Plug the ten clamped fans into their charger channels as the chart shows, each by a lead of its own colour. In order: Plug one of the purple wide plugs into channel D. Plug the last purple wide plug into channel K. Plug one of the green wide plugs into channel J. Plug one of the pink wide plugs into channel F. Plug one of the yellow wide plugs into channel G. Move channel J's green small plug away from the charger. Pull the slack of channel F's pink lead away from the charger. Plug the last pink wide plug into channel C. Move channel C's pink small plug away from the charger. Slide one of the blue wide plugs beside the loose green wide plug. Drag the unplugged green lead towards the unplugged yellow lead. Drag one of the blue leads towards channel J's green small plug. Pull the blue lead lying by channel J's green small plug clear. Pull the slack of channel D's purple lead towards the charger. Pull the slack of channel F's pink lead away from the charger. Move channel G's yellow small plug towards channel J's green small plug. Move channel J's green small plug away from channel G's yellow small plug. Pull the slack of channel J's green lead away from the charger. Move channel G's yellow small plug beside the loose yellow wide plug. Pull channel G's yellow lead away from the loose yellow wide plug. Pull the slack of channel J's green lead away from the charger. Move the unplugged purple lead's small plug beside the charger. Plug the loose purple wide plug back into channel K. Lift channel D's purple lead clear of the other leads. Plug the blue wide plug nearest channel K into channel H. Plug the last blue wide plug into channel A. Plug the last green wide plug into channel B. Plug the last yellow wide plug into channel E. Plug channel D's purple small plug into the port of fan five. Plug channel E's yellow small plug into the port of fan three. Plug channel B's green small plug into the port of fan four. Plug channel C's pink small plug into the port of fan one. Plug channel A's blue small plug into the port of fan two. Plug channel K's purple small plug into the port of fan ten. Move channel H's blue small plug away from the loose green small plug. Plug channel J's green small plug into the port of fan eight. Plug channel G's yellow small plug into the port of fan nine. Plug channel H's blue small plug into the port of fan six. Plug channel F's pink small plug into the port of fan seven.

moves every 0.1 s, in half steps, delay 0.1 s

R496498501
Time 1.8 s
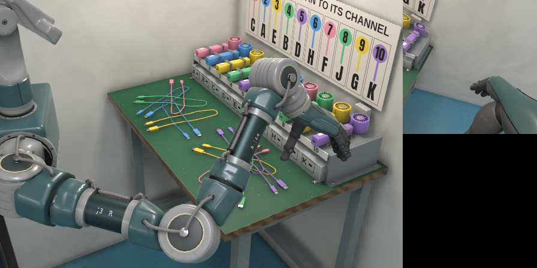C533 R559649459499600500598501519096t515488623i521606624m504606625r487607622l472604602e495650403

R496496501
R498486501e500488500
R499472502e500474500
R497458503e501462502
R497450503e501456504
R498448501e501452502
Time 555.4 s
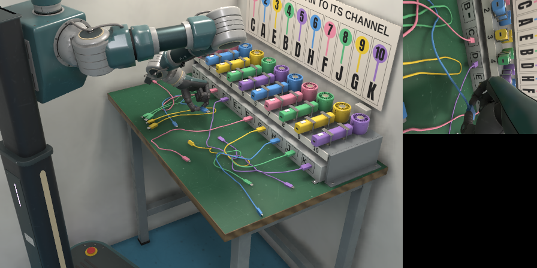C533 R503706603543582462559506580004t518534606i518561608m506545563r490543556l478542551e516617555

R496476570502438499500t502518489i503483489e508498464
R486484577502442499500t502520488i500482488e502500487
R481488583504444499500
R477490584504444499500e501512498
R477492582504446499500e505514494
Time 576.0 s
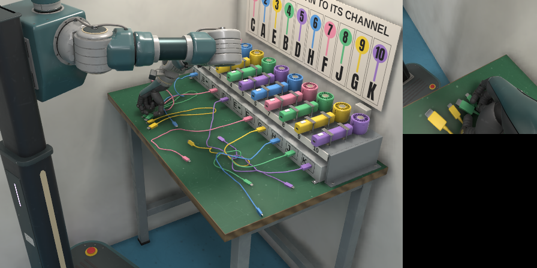C533 R458721614505596473415518550011t517529607i517566608m507543574r490540566l479539559e515631557

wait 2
R497502503
R494504508
R491502513
R489502518
R486502523
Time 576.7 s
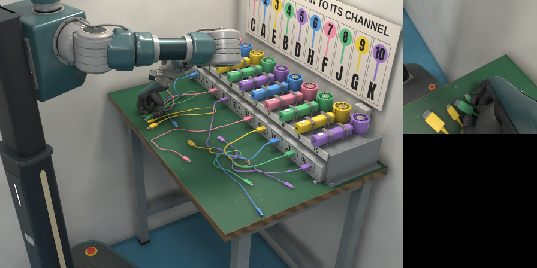C533 R457721615504596473415518550010t517529607i518564607m507543574r490540566l479539559e514632559

R485500527i499502502
R485500532
R484500530i499502501
R485498527t500501499i500502501
R489496524
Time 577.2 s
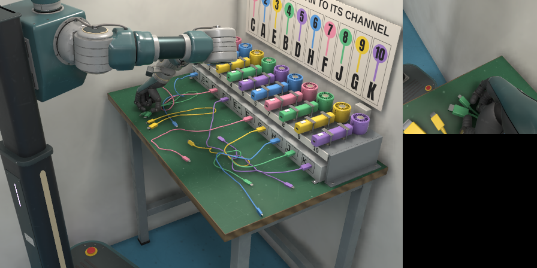C533 R454721622505596473415518549012t517528607i517566608m507543574r490540566l479539559e512633565

R491488513i500499500
R497480497501498502500i500499499
R509480474504494505500
R518486457507490508500
R522490447506490513500
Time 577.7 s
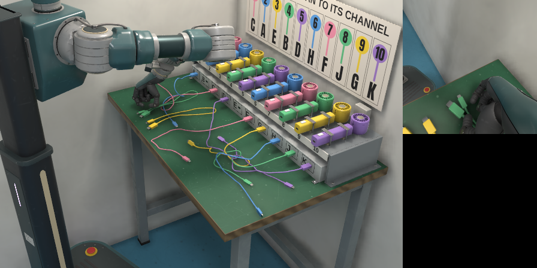C533 R453718624504596474414516548011t517528606i517566608m507543574r490540566l479539559e512632565

R518492449506490513500
R509494468
R500498487501496502500
R498500501
hold
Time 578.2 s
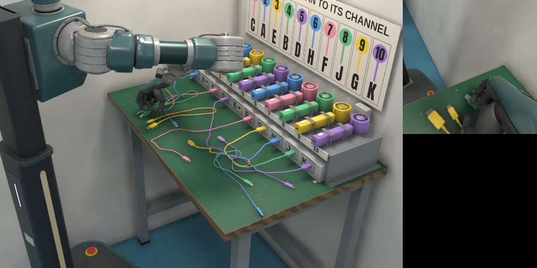C533 R457717614498598478410508543011t517528606i517566608m507543574r490540566l479539559e516634553

R498500501500502500500
R494502502497514497500
R493504504495526491500
R494504506492534488500
R494506506493534490500
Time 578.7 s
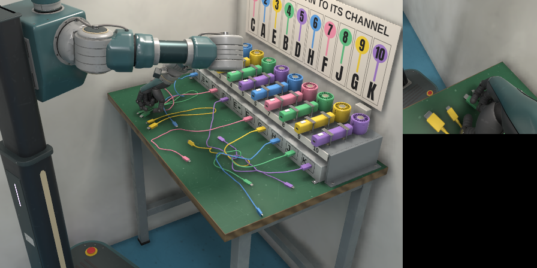C533 R457717615498597476414511550011t517528606i517566608m507543574r490540566l479539559e516633553

R493510504496524493500
R496514501498512494500
R496514499
R495510497
R489506493e499500502
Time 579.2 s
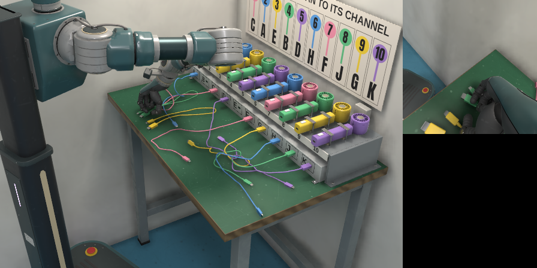C533 R456720616500596472425518564011t517528606i517566608m507543574r490540566l479539559e515630556

R486504488e500498500
R480502483e500498500
R478502482i500500501e500500500
R477500480e500498500
R478500482e500498500
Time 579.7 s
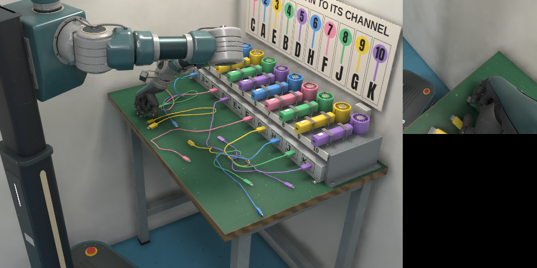C533 R453721613499596473425518564011t517529606i518565607m507543574r490540566l479539559e515630556

R478498484i500501501e500498500
R479494487e501498498
R488486493501500502500e501496496
R495480504504502505500i500500499e505490488
R497478518512506513500e506504473
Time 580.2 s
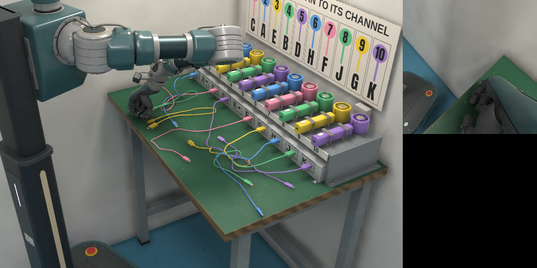C533 R449720609499596473425518564011t517529606i518566608m507543574r490540566l479539559e516629556

R496482528516510518500
R498488521513508515500
hold
hold
hold
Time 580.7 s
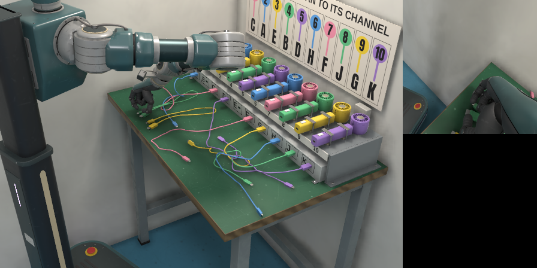C533 R448716614488598482427504569011t517529606i518565607m507543574r490540566l479539559e517631550

R491510498500506500500
R487522498502510499500
R486526496502510499500
R489522497
R494520500500504500500
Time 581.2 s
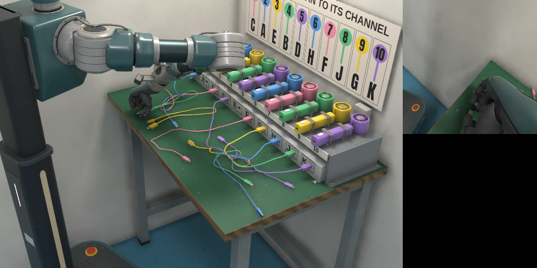C533 R447719614487598483431503572011t517529606i518565607m507543574r490540566l479539559e516632551

R496516501
R503510503
R506504505
R509502508
R511500509
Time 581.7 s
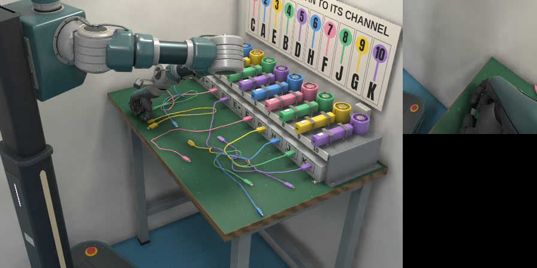C533 R447723614487598483432503574011t517529606i518565607m507543574r490540566l479539559e516634552

R512500511500498500500
R512498511500496500500
R512500511
R514500512502498499500
R514500512502498499500
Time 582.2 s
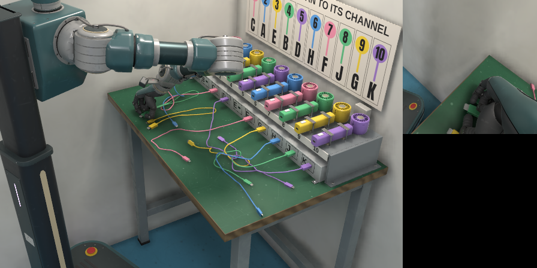C533 R451723617487598483431503572011t517529606i518565607m507543574r490540566l479539559e516635551

R514500512500496500500i500500501
hold
hold
hold
Ri499501500
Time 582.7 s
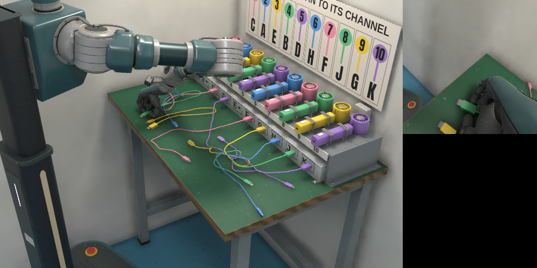C533 R453723619487598483430503571011t517529606i518565608m507543574r490540566l479539559e516636551

hold
R498500501
R499500502
hold
hold
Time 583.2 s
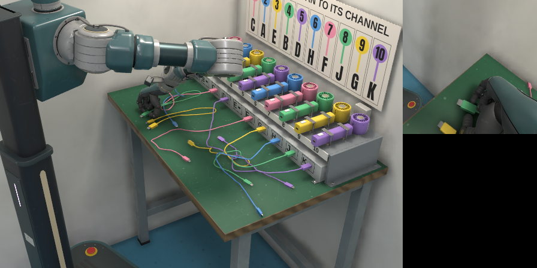C533 R454723619487598483430503571011t517529606i517566608m507543574r490540566l479539559e516636551

hold
R498500499
hold
hold
R494500495
R489500493i500499500
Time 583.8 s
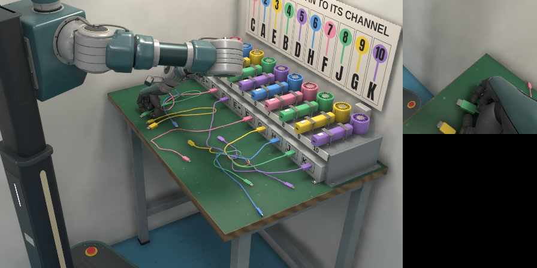C533 R454723619487598483430503571011t517529606i517566608m507543574r490540566l479539559e516636551

R487500491
R489500491
R491502492
R494504495
R496504501
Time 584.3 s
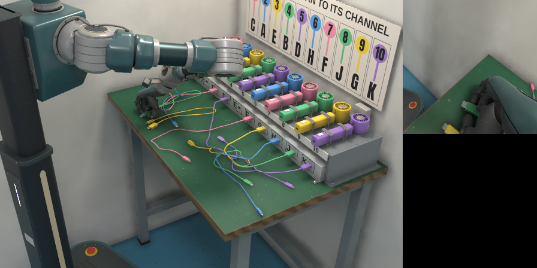C533 R452723617487598483430503571011t517529606i517565608m507543574r490540566l479539559e516636551

R499504502i500501500
R501504504
R504502505
R506502506
R506502506i499502502
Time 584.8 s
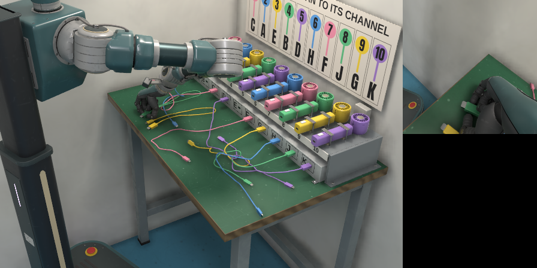C533 R452724618487598483430503571011t518529606i518565607m507543574r490540566l479539559e516636551

R506502506
R504502507
hold
hold
hold
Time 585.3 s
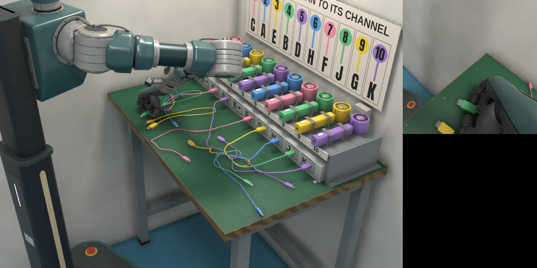C533 R453724620487598483429502571011t517529606i518565607m507543574r490540566l479539559e516637552

R500504500
R502504501499498498500
R503506503499496498500i499502502
R503506503499494498500
hold
Ri499503502
hold
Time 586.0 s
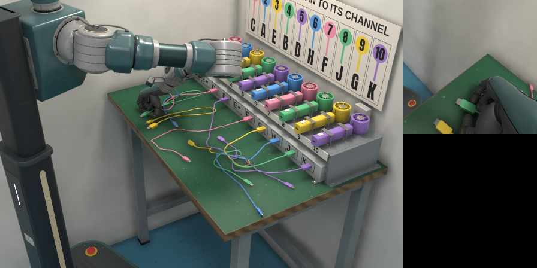C533 R454724620488598483427503568010t517529606i518565607m507543574r490540566l479539559e515637552

hold
Rt500505500i500496501
hold
hold
Ri500496500
Rt500500499i500497499
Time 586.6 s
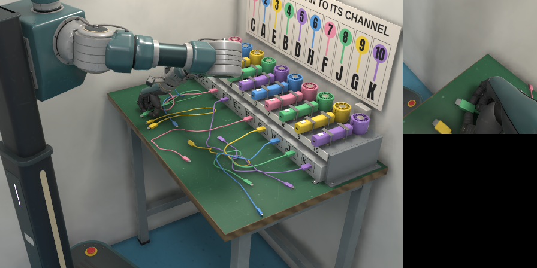C533 R454724620488598483427502568005t517533606i518562607m507543574r490540566l479539559e515637552

Rt501508495i502490495m500500497r500500498l500501498
Rt502516491i503484491r500500497l501500497
Rt502517491i503484491m500500497l501500497
R498500499t502518491i502483492m500500497r500500497l501501497
R498492499500500500500m500500497r500500497l500500498
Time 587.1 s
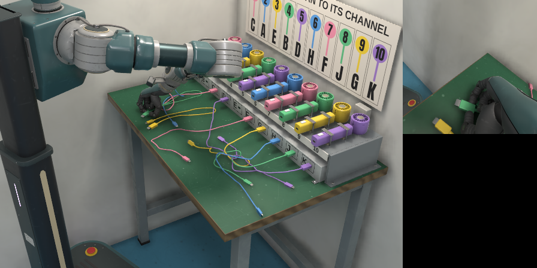C533 R454724620488598483427503569002t518534605i520559606m507543571r491540563l479539556e515637552

R498484499t503518490i502483491m500500497l500500498
R498476499t503517490i502485491m500500497r500500497l500500498
R489474493t502513493i501489494m500500497l500501498
R478474482t501508496i501493497m500500497r499501497l500501498e505474496
R470474471500498500500m500500497l500501498
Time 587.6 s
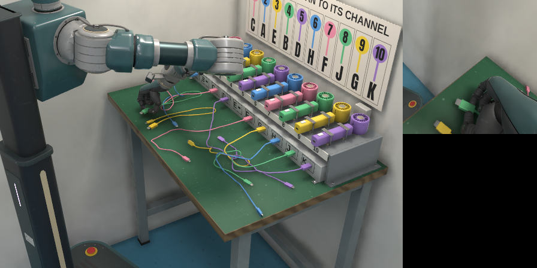C533 R453719619488598483427503569002t518534606i518559607m507544566r491540559l479540553e516635551

R467474466500494500500r500501498
R477474467500480500500m500501498r500501499l500501499
R498474471500460500500
R514476477498446501500t501509495i502491495m500501499r500501499
R519476480498442501500r500502499
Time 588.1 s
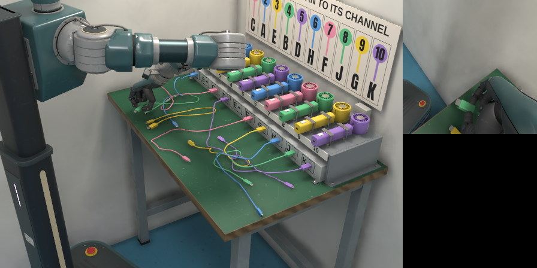C533 R450713611491598482415502553003t518534606i518559608m507544563r490541557l478541551e517630549

R518476482498442501500t501511494i502489494
R519476482500442500500t501513493i502488493
R521478481500440500500t502515492i503486492
R522478483499440498500t502517491i503484491
R522482489498440499500t503519489i504483489
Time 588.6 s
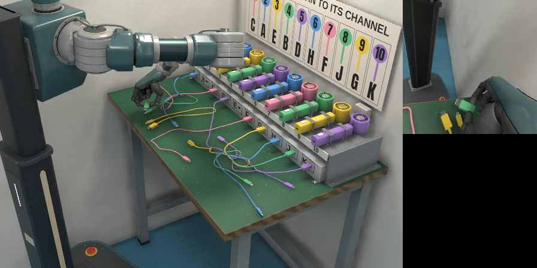C533 R456707606501598479400502504003t518534606i518559607m507545562r490543556l478542551e516630552

R520484498498442499500
R521488508500442500500
R524490516500442500500
R525492520499442498500
R525492520499442498500
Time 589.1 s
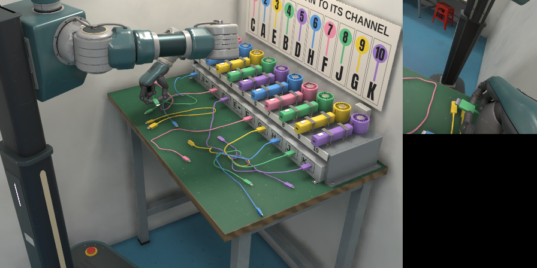C533 R462704607510598482409502458003t518534606i518559607m507545562r490543556l478542551e513629563

R525492520499440498500
R526494517499440498500
R525494520499442498500t501517490i503485491
R525492520499442498500t501516491i503486492e478482538
R525492522499442498500t501514492i502487493
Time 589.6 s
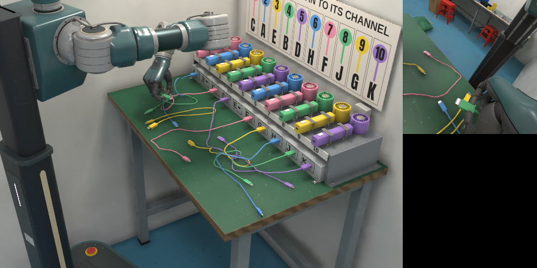C533 R470702613519598491446502416003t518534606i519559607m507545562r490543556l478542551e508627574

R524492524499442498500t501511494i501490495r499501499l500501499
R523498535500442500500t502513493i500488493
R521500556500442500500t502511494i497490494e465478550
R520504571498442499500t502508496i501493497e455472558
R519504584498442499500e450482557
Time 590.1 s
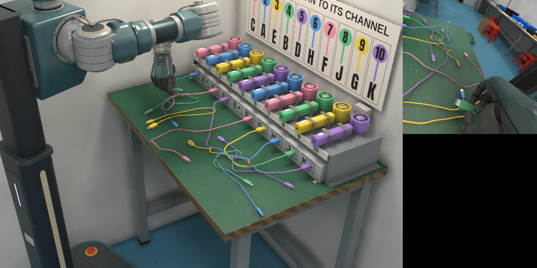C533 R477701623521598501495502400003t518534606i519559607m507545562r490544555l478543550e502622584

R520506586499444498500t501510495i501491495e452494550
R519508584499446498500t501512494i501488494
R520508580499452498500t502514492i502487492r500500501l500499501
R519514569500464500500t502516491i503485491
R520518561502476499500t502518490i503484490
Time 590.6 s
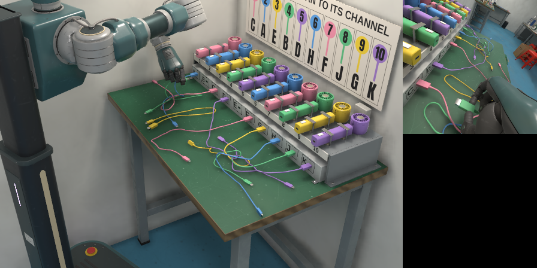C533 R483703645519598508540500408003t518534606i518559607m507545562r490543556l478542551e489620597

R520520552502484499500t502519489i503483489l501500500
R514516538502490499500t503520489i503482489e483536512
R506508519e496532501
Re500516500
Rt502516491i503485492r500500499
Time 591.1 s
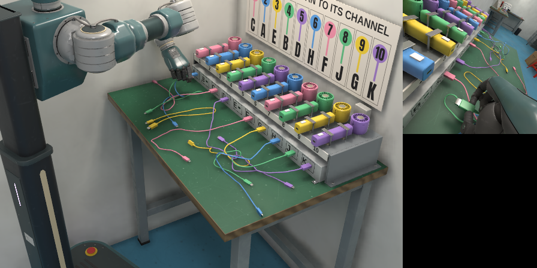C533 R487707655518598511550500413002t518534606i518559607m507545562r490544556l478542551e484627601

Rt501512494i502489495m500501499l500501499
Rt501509496i502492497
Ri502491496
Rm500500501l500499500
hold
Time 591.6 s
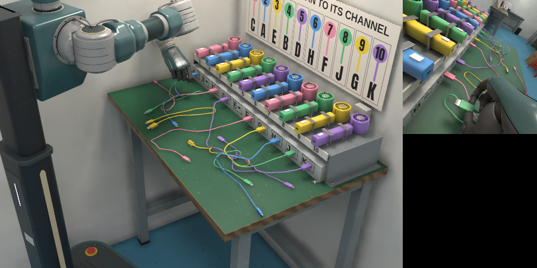C533 R487707655518598511550501413004t518534606i519559608m507546561r490543555l478543550e484627601

R498500501
R507510508497504497500e485524507
R515520516494506495500e473548514
R518528518494506495500e470552511
R517530514t501510495i501490494e474548510
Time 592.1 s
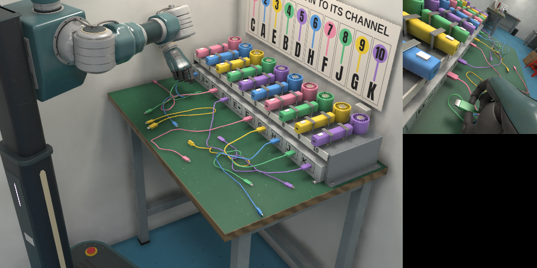C533 R488709657520598509548498412004t518534606i519559608m507546562r490543555l477542550e482631602

R511530507499502498500e478544504
R507528504e484540501
R502516501i502491496e488526502
hold
hold
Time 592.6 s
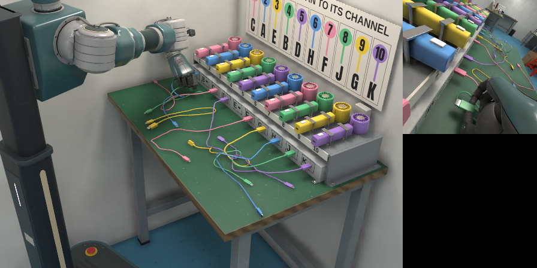C533 R492716659521598506546496411004t518534606i519559608m507546562r490543555l477542550e477641603

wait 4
R499498498
Rt501509496i501490495
hold
hold
hold
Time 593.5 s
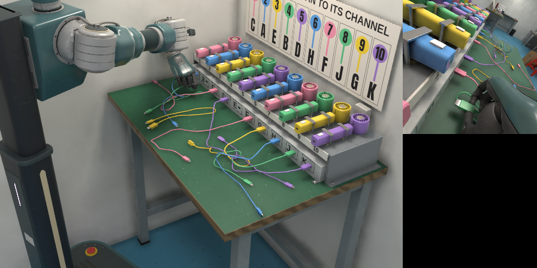C533 R492716659521598507546496411004t518534606i518559608m507546562r490543555l477542550e477641603

hold
hold
R518498511498498499500
R534496521495498497500e460520519
R533496519495498497500e459522517
R520498511t502511495i503489494e470516511
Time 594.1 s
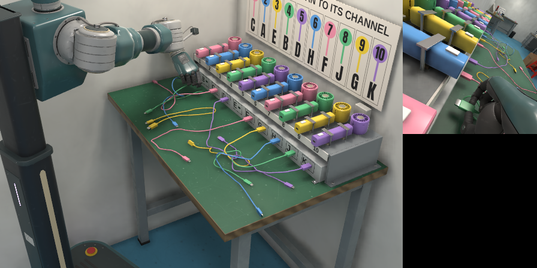C533 R496716662522598505547494412004t518534606i518559608m507546562r490543555l477542550e474642604

R512496505i502489494e481510506
R505500503t501509496i501490494e484510503
R504500501
Ri502491495
R502496499
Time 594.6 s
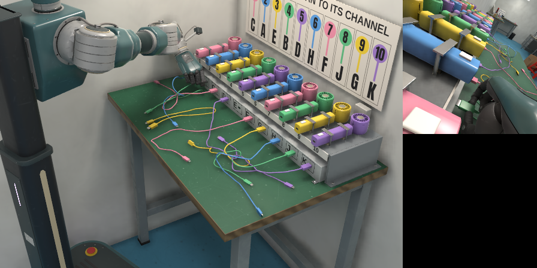C533 R499716663522597504547493412004t518534606i518559608m507546562r490543555l477542550e469645606

R502498501t502510495i502490494
R504498501
R504498501t502512494i502488493
Rt502514493i503486492
Rt502516492i503484491
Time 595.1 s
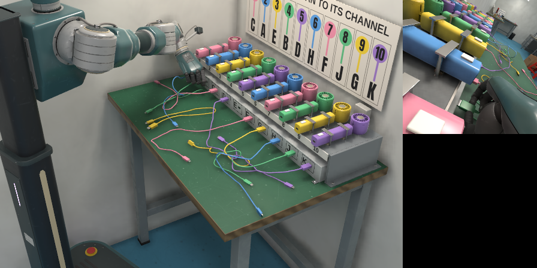C533 R500716664522597504547493412003t518534606i518559607m507546562r490543555l477542550e468645606

Rt503518491i504483489
Rt503520489i504481487
Rt503519489
R503500497499500498500i504481488
R503502495
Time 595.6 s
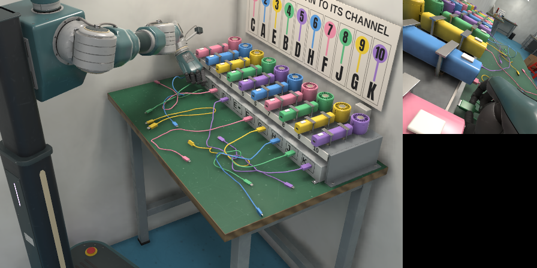C533 R500716664522597504547493412003t518535606i518559607m507546562r490543555l477542550e468645606

R505502494502500501500
R505500496505500503500
R504500501501500502500
R504500505495500497500
R507500502490500495500
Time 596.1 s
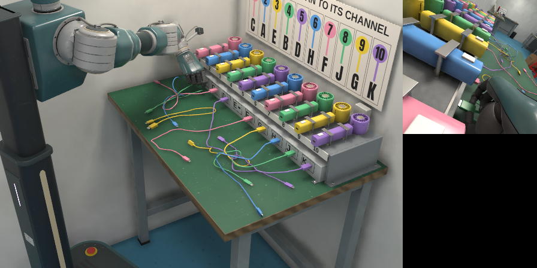C533 R500716663521598505547494412003t517535606i518559607m507546562r490543555l477542550e469645606

R510496497491500492500e396518529
R510496499497500497500e450508513
R507498504505500503500e527492492
R511498503510500505500e579484478
R514496498511498503500
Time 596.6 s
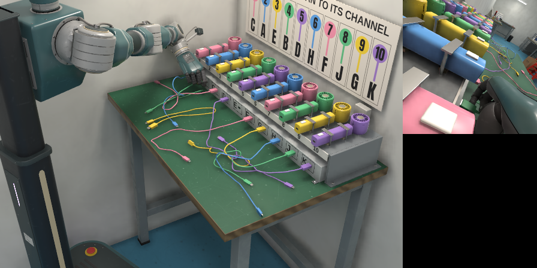C533 R500717664523597503547492412002t517535605i518560607m507546562r490543555l477542550e458647610

R515496502504498501500
R511494503495500497500
hold
R506494500
hold
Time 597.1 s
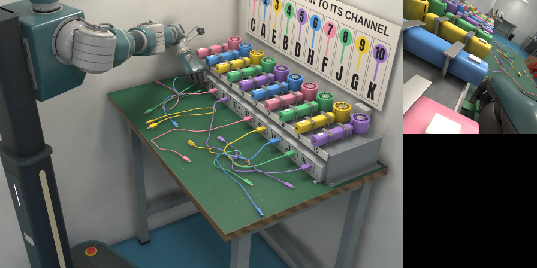C533 R502716664523597503547492412002t517536605i518560608m507546562r490543555l477542550e460647609

R504496499
hold
Rt505518491i504480487
hold
hold
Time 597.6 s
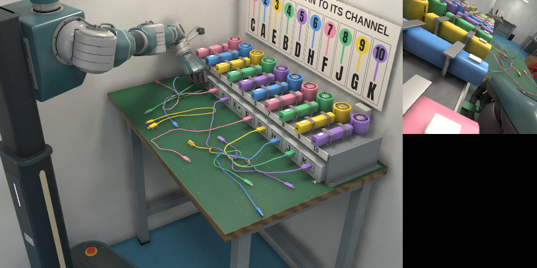C533 R502716664523597503547492412002t517536605i518560608m507546562r490543555l477542550e460647609

Rt502509496i502489494
Rt499500500i500499500
Rt500499500i500501500
Rt501498501
Rt501498501i500501499
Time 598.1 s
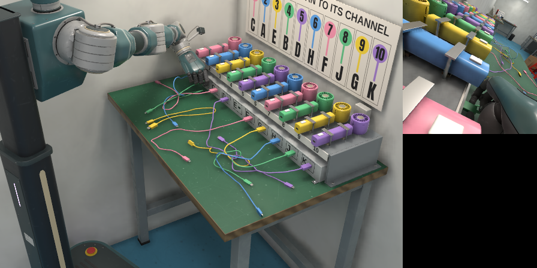C533 R502716665523597504547492412005t516534606i518562609m507546562r490543555l477542550e460647609

Rt501497500i500501499
Rt500496499i500503499
Rt500498500
Rt500499500m500500501r500499501l500500501
Rt500499500i499501500m500499505r500498504l501498503
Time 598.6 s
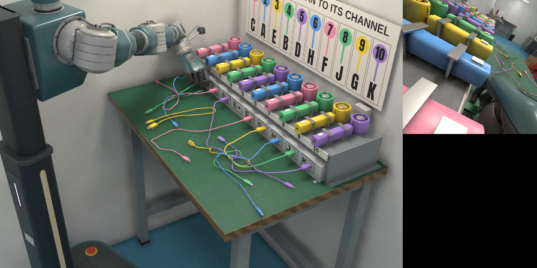C533 R503716665523597503547492412011t517530606i518565607m507546562r490543555l477542550e460646609

R491490492t500499500m500499506r500498507l501499504
R484476488m500500506r500498506l501498506
R478464484500502500500m499500506r500500502
R471468473501520502500m499499505r500500502l500500503
R465480460501544502500m500499504r500499503l501500502
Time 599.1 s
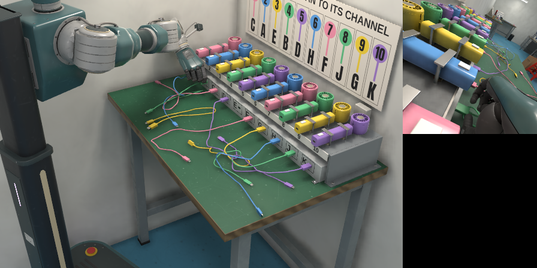C533 R500711663523597503546492411011t517529606i517566607m506545571r490541562l478539557e470643606

R465490452502560501500
R466496450502566501500r500500502l501500501
R468498451502568501500l500500501e516496491
R468500451502568501500r500500501e528488487
R469498453502568499500e537490478
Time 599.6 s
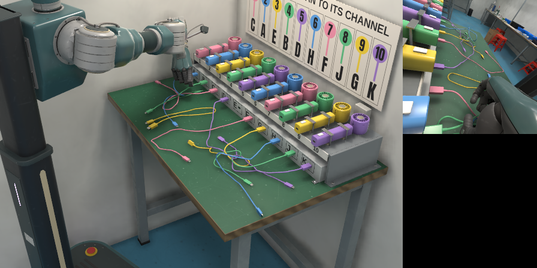C533 R491709651522597493494494400011t517529606i517566607m506544574r490540565l479539559e475643603

R470498450502568501500e551494470
R470498450502568501500e557488462
R470500450502568501500e563488452
R469500453502568499500
R469500453502568499500
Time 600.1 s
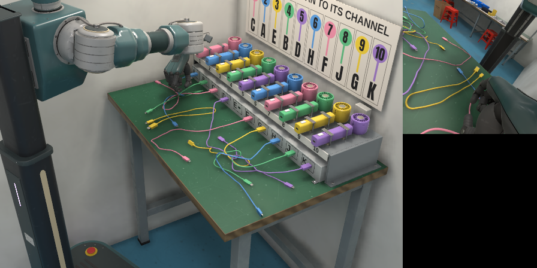C533 R484709639516598484440497420011t517529606i517566607m506544574r490540566l478539559e489639594

R469498453502568499500
R471498452502568499500
R469498453502568499500
R469500453502568499500
R469500453502568499500e544516403
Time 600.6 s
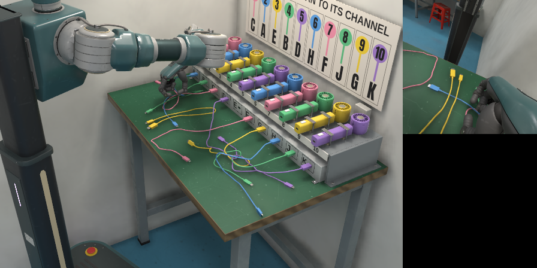C533 R477709627507598479406499467011t517529606i517566607m506544574r490540566l478539559e505640575

R472500454502568499500
R472500454502568499500
R472500454501566498500
R471502452499566498500
R468504451500566500500
